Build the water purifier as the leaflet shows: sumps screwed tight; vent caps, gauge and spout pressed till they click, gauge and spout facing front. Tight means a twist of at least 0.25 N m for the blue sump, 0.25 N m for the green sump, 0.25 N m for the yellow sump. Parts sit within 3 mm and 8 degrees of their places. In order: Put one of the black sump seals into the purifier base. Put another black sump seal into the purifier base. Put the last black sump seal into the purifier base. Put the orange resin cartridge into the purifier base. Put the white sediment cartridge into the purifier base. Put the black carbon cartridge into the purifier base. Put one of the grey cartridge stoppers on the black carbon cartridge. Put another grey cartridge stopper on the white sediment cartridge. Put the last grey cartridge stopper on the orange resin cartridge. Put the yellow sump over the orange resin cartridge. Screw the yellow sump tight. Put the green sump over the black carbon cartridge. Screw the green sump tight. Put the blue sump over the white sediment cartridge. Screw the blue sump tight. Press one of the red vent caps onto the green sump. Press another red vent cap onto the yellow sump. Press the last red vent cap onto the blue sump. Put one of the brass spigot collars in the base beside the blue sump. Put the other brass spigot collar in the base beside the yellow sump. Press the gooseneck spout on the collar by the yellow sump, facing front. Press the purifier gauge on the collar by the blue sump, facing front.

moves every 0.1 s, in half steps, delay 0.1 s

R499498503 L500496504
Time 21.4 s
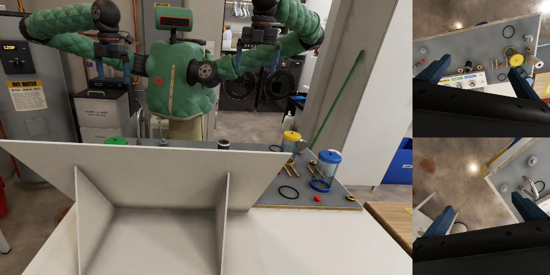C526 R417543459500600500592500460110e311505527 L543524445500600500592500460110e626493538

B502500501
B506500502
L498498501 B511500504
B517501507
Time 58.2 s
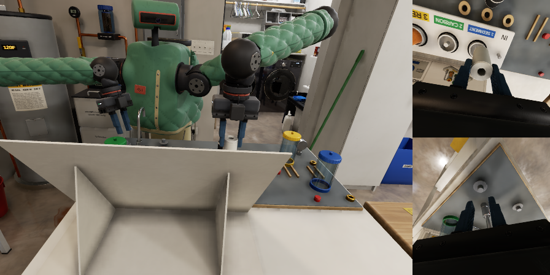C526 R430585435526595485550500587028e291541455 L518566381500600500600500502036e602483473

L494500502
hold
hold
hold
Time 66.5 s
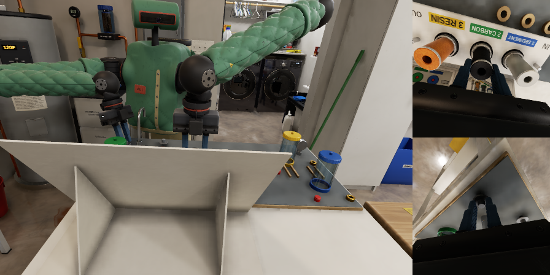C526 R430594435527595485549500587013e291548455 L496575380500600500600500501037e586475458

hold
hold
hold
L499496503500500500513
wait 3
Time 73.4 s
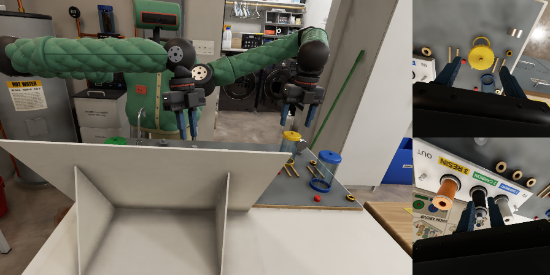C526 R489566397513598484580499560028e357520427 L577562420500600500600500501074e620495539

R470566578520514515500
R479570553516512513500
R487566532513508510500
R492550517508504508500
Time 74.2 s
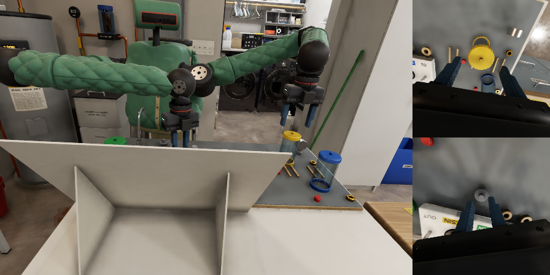C526 R483587412500600499586500551028e357529425 L577562419500600500600500501074e620495539

hold
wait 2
R498496501
hold
hold
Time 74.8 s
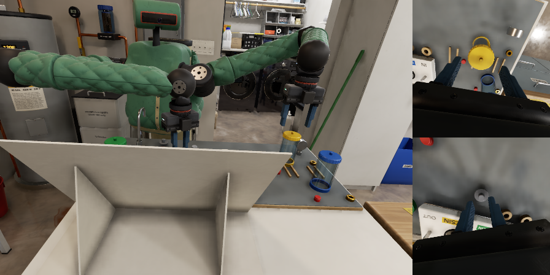C526 R483587412500600499586500551028e357529425 L577562419500600500600500501074e620495539

hold
R499508503
R499518503501500502500
R499526503
R499528503
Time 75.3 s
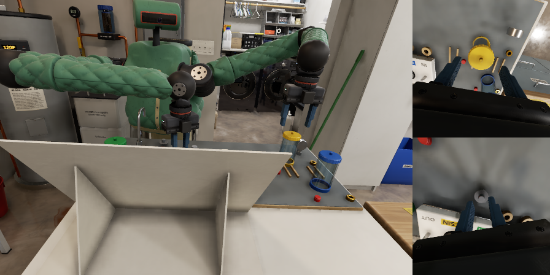C526 R483589412500600500586501551028e357530425 L577562419500600500600500501074e620495539

R499524503
R499514503
R499506503 L499496503
hold
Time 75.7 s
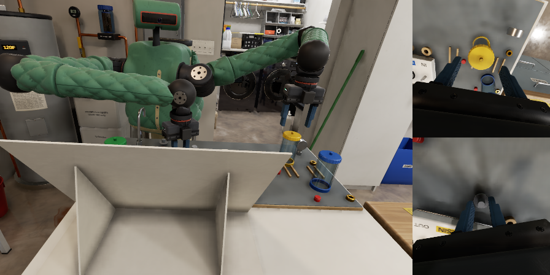C526 R483594412499600500586501551028e358533425 L577562419500600500600500501074e620495539

hold
R499498503499500498472
hold
R497496503
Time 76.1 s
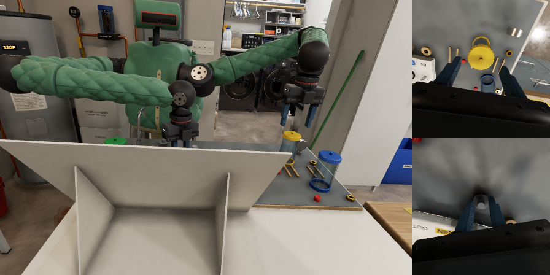C526 R483595412500600500586500551024e357533425 L577562419500600500600500501074e620495538

hold
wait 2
R499494503
R501478502
R502456499
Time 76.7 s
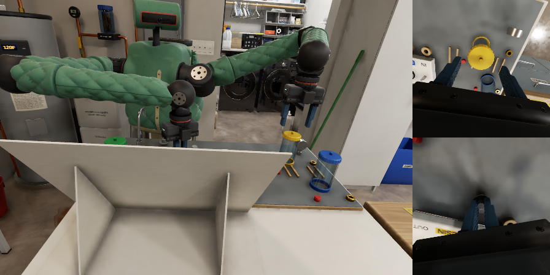C526 R483595412500600500586500551013e357533425 L577562419500600500600500501074e620495538

R507428495
R516404487
R531400471
R546412461
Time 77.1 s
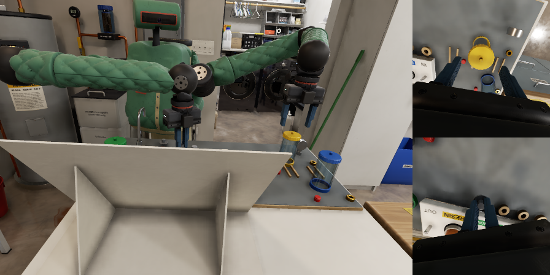C526 R485580410500600499586500551013e359526425 L577562419500600500600500501074e620495539

R561428444
R570448435500500500500
R575464431e605486501
R575474431
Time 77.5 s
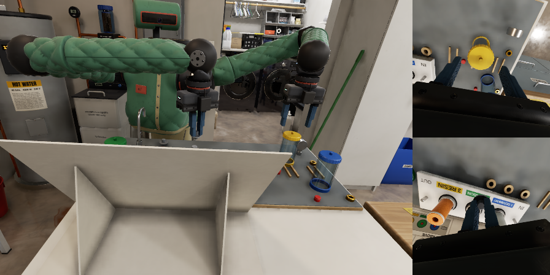C526 R498565398500600501586500551013e375519425 L578563419500600500600500501074e620495538

R571482432
R561490444
R542500460
R523508477
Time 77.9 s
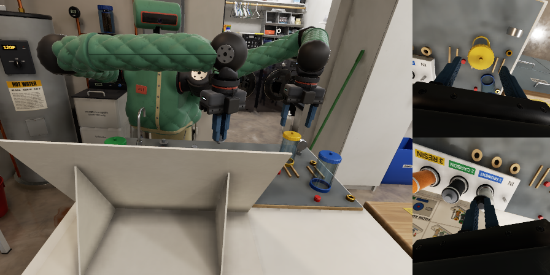C526 R515561383500600501586500551013e397518427 L578563419500600500600500501074e620495538

R507506491
R500500500
hold
hold
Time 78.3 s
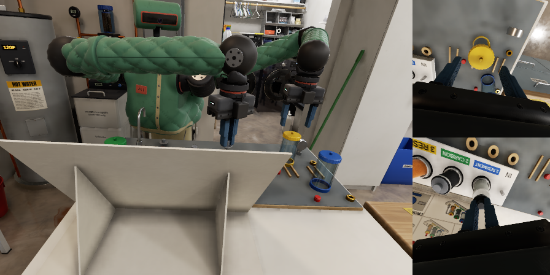C526 R517563380500600500586500551013e399519427 L577562419500600500600500501074e620495538

R500504504
R502512504
R499516503
R499514503
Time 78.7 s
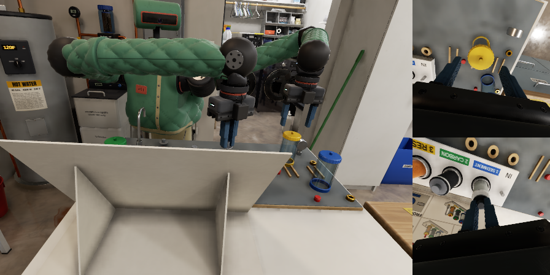C526 R517565381500600500586500551013e399519427 L578562419500600500600500501074e620495539

R497512503
R497508503
R499504503
R499500503
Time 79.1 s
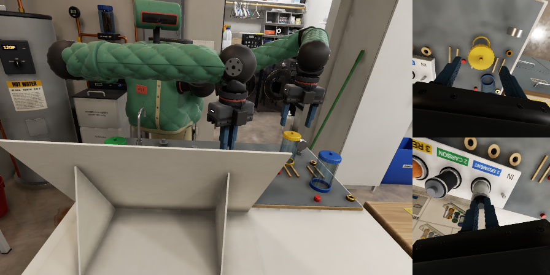C526 R517568380500600500586500551013e399521426 L577562419500600500600500501074e620495539

hold
hold
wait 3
R498496505
hold
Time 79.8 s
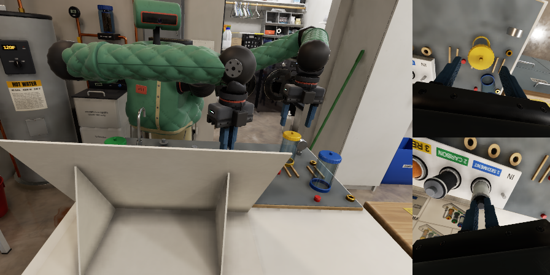C526 R517568381500600500586500551013e398521426 L577562419500600500600500501074e620495538

hold
hold
R499498503500500500512
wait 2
R497496503
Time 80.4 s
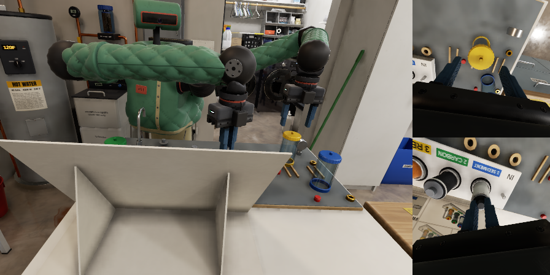C526 R517568381500600500586500551023e399521426 L577562419500600500600500501074e620495538

R497488503
R495472504
R483466520500498500500
R460470550500496500500
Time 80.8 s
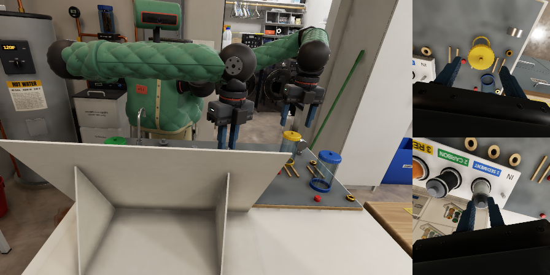C526 R517566381500600500586500551025e398520427 L577562419500600500600500501074e620495539

R441480571500492500504
R431494577500490500500
R432506579500490500500
R434512580500490500500
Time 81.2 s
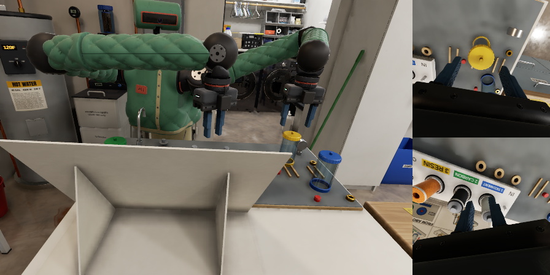C526 R506562394500600499583501556029e383517426 L577562419500600500600500501074e620495539

R435514582502486499500
R434516580503484501500
R434518579503484501500
R433522581503484501500e439514504
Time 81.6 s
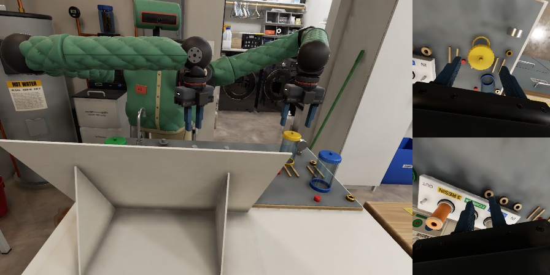C526 R490566413500600499576501565029e362520426 L578562419500600500600500501074e620495539

R433524581500486500500
R434526580500486500500
R435532578503488501500
R438540574503490501500
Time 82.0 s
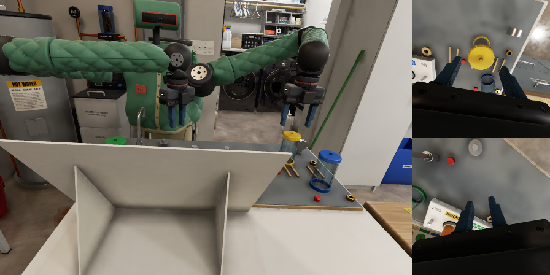C526 R477572427500600499570501572029e351521428 L577562419500600500600500501074e620495538

R446546567501490502500
R457550553500492500500
R472546536502494499500
R486534517
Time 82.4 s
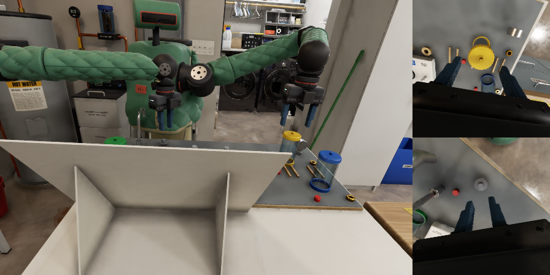C526 R466581441500600499565501576029e341527429 L577562419500600500600500501074e620495538

R494518507
R498508505
hold
hold
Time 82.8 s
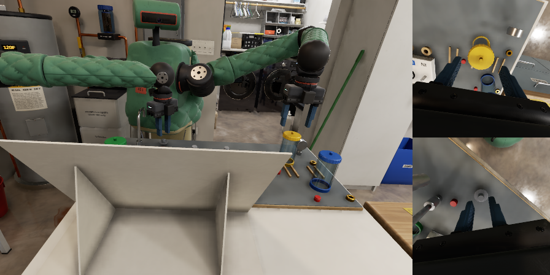C526 R464587443500600500564500577029e339531429 L578563419500600500600500501074e620495538

hold
R498506501
R497518499e510508498
R498526501
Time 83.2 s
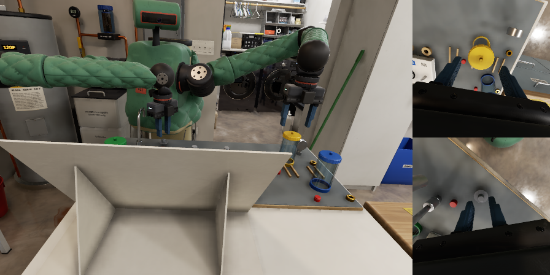C526 R464589443500600500564500577029e339532429 L577562419500600500600500501074e620495538

R499526503
R499522503
R499514503
R499506503
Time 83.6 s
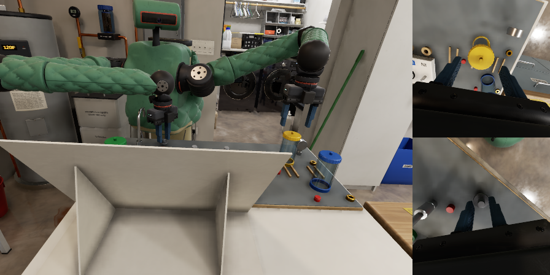C526 R464594443500600500564500577029e339534429 L577562419500600500600500501074e620495538

R499502503
hold
R499498503500500500471
hold
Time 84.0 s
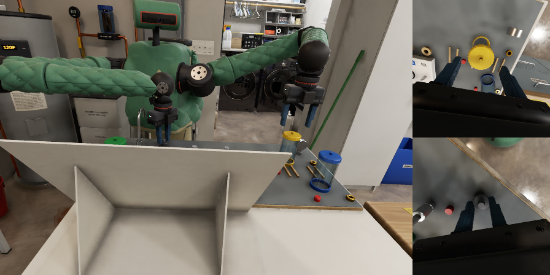C526 R464595443500600500564500577029e339535429 L577562419500600500600500501074e620495538

hold
hold
hold
hold
R498486501
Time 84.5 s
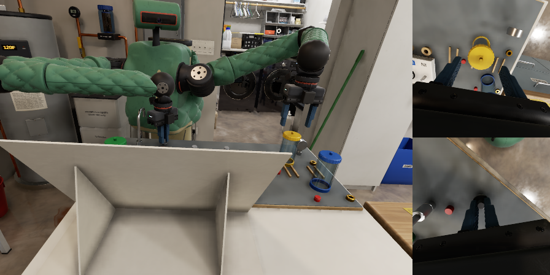C526 R464595443500600500564500577013e339535429 L577562419500600500600500501074e620495538

R498468501
R501442491498504501500
R503418472498508501500
R507410451500512500500
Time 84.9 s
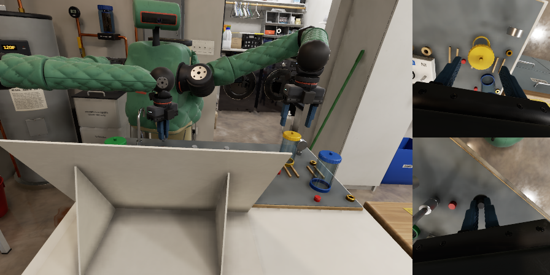C526 R464589441500600500564500576013e339531429 L577562419500600500600500501074e620495538

R509422431500514500500
R513436414500516500500e522470499
R515448402500518500500e527474497
R515458398500518500500
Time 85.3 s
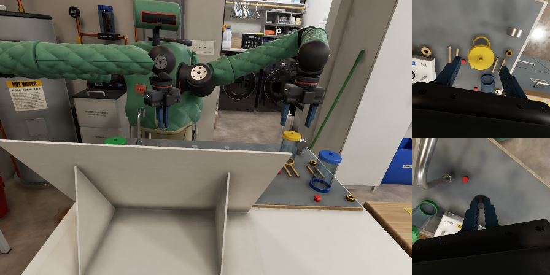C526 R467571424499600500573500568013e342521430 L577562419500600500600500501074e620495538

R515466393497518499500
R514472392497518499500
R515476393497516499500
R516480400498514501500
